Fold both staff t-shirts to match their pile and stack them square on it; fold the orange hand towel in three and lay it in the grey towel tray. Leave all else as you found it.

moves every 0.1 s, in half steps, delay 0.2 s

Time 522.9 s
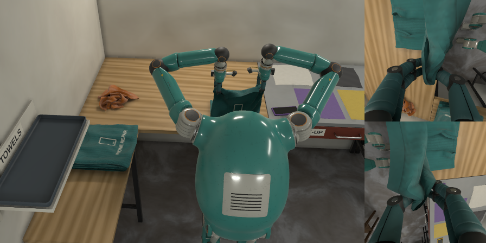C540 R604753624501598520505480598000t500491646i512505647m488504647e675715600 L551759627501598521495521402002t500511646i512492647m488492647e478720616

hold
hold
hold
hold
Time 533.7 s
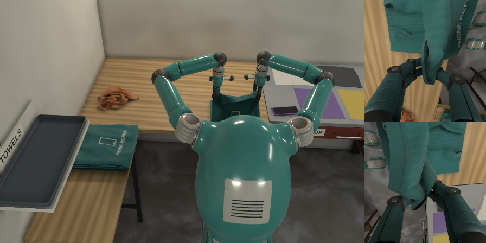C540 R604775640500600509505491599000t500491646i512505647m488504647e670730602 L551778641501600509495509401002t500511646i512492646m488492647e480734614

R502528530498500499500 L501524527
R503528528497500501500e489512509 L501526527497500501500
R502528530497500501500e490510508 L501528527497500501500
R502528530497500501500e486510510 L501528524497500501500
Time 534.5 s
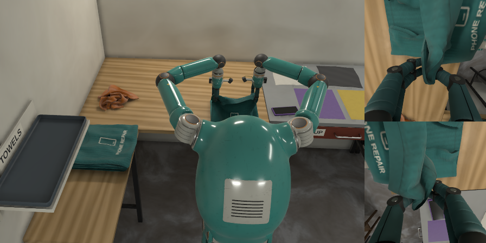C540 R605788653500600504505496600000t500491646i512505647m488504647e665736606 L551790653500600505495505400002t500511646i512492646m488492647e485740616

R502528523 L501526520497500501500
R502528523498500499500 L501526520497500501500e514506504
R501526520498500499500 L500526519497500501500
R501524520497500501500 L501524517
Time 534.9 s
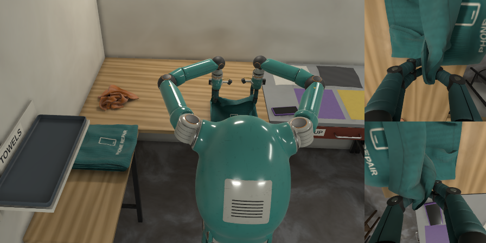C540 R605793658500600503505497600000t500491646i512505647m488504647e662739608 L552795657500600503495503400002t500511646i512492646m488492647e487743617

R501526517 L501524517497500501500
R501524517 L501520517
R502522516498500499500 L500520514
R502520516 L500520512498500499500
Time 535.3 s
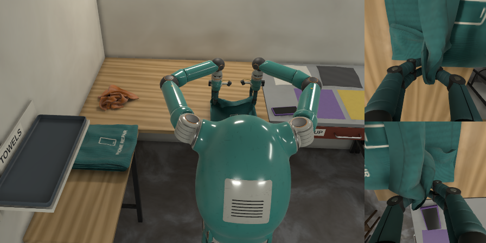C540 R605799662500600501505499600000t500491646i512505647m488504647e660742609 L552801661499600501495501400002t500511646i512492646m488492647e490745618

R500518514 L500518512
R500518512 L502514511
R501512506 L503508507
hold
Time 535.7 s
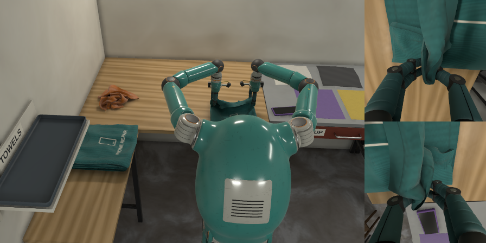C540 R605802665500600501505499600000t500491646i512505647m488504647e657744610 L552804663500600500495500400002t500511646i512492646m488492647e491747619

hold
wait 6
R500498500499500502500 L499500502
hold
hold
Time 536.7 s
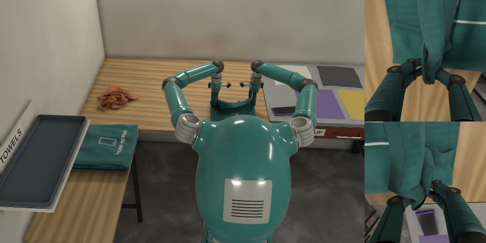C540 R605803665500600500505500600000t500491646i512505647m488504647e657745610 L552804663500600500495500400002t500511646i512492646m488492647e492748619

hold
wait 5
R501506503 L501506503
R501512506 L500512507
R502516508 L499516509
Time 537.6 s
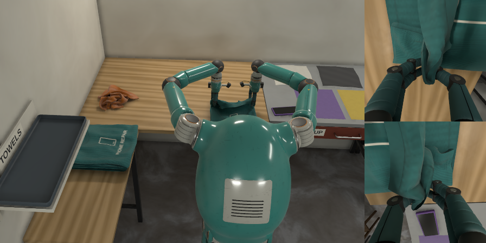C540 R606804665500600500505500600000t500491646i512505647m488504647e657745610 L552805664500600500495500400002t500511646i512492646m488492647e492748619

R499514509498500499500 L499514509
R499514509 L499514509
R500514507 L500514507
hold
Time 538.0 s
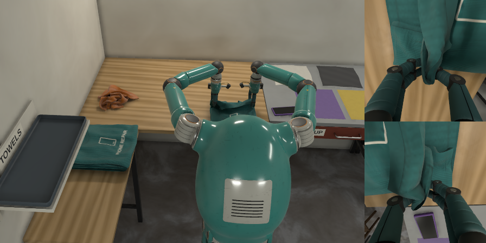C540 R605806667500600499505501600000t500491646i512505647m488504647e655747611 L552808665500600500495500400002t500511646i512492646m488492647e493750619

L501502503
R502500501
L500500500
hold
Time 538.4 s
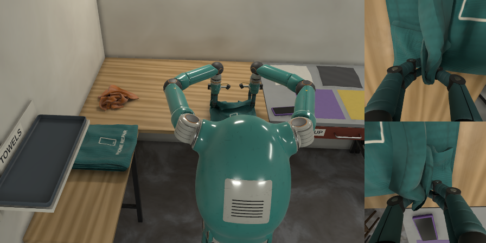C540 R606807667500600499505501600000t500491646i512505647m488504647e655747611 L552809666500600500495500400002t500511646i512492646m488492647e493750619

Rt500528484i500481490m500479489 Lt500475485i500520490m500521489
R499500502t500517490i500491494m500490494 L501500503t500485491i500511494m500512493
R499500504t500497497i500508499m500507499 L499500504t500502498i500495499m500495498
R500500507t500485499i500518500m500518500 L501502506t500512500i500485500m500485500
R500500507t500483500i500519501m500520500 L501502506t500514500i500483500m500483500
R499502504502500501500t500485501i500515501 Lt500515501i500486501m500485501
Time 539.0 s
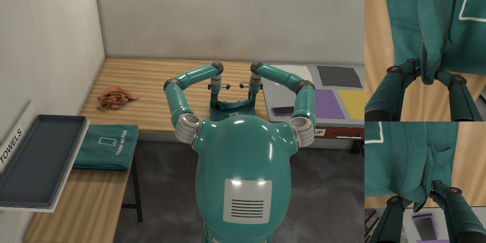C540 R606807668500600499505501600001t500490645i512508646m488507646e654747611 L552809667500600500495500400005t500513644i512490646m488490646e494750619

R499502504t500494500i500507500m500507500 L501500503t500506500i500494500m500493500
R501500506i500501500 L501500506t500501500m500499500
R501500506 L501500506i500501500
R501500506 L499500504t500495499i500504499m500505499
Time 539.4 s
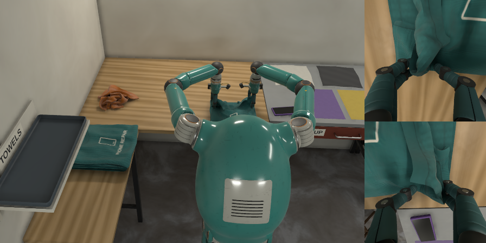C540 R606808669500600500505500600033t500474645i512525647m488524647e654748612 L552809668500600500495500400034t500527645i512475646m488475647e495750619

R499502504 L501500503t500491498i500507499m500507498
Lt500500501i500499500m500501500
Lt500503501i500498501m500498501
L500500500499500502500m500496501
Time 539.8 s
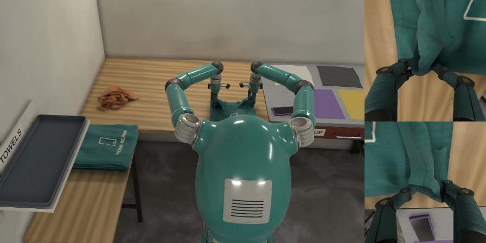C540 R606808670500600500505500600033t500474645i512524647m488524647e653748612 L552809668500600500495500400023t500520644i512480646m488480645e495750620

hold
R502500501
hold
hold
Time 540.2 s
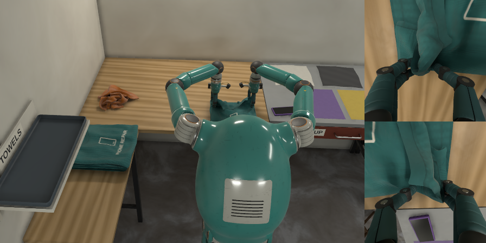C540 R606808670500600500505500600033t500474645i512524647m488524647e653748612 L552809668499600500495500400031t500525645i512476647m488476646e496750620

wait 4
R497500505503500499500 L501500506501500498500
R495500511506500499500 L504500512504500498500
R493500517506500499500 L508500517506500499500
R492500519506500499500 L508500520504500501500
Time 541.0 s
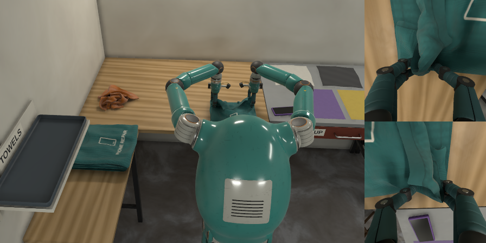C540 R605808672500600502505498600033t500474645i512524647m488524647e652748612 L552809670500600501495501400032t500525645i512476647m488476646e496751620

R494500520507500500500 L506500523504500501500
R496500521507500500500 L506500523506500499500
R496498524508500498500 L506500523508500498500
R495498526510500499500 L505500525510500499500
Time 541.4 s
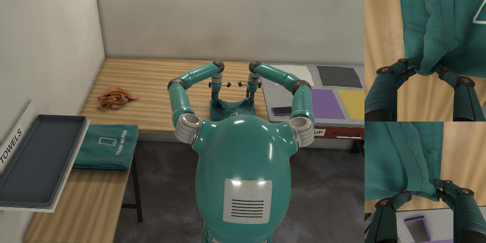C540 R604808676500600506505494600033t500474645i512524647m488524647e650748613 L554809674500600504495504400032t500525645i512476647m488476646e499751620

R496500531513500499500 L505500529510500499500
R499502535513500499500 L508500532510500499500
R497500537514500500500 L507500533510500499500
R499500535514500500500 L505500532510500499500
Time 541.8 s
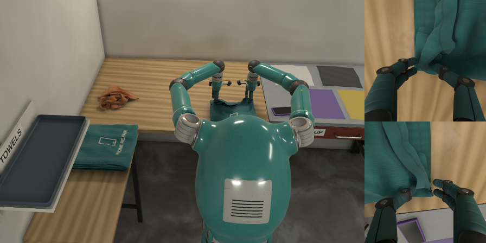C540 R603808683501599514505485599033t500474645i512524647m488524647e647749613 L555809681501599511495511401032t500525645i512476647m488476646e502751621

R500500533514500500500 L505498529510500499500
R500500529513500499500e494494501 L502498526510500499500
R500500522513500499500 L502500523510500499500e502494501
R499498516512500500500 L502500516510500499500
